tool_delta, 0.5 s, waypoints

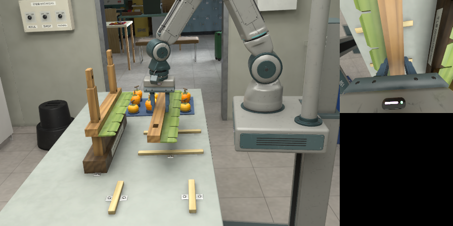R -57 439 1186, -3 100 7, -100 -3 7, 40. Base. Camera 581, -2 36 93, 100 5 0

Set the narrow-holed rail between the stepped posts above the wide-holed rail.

R502625356506503500490
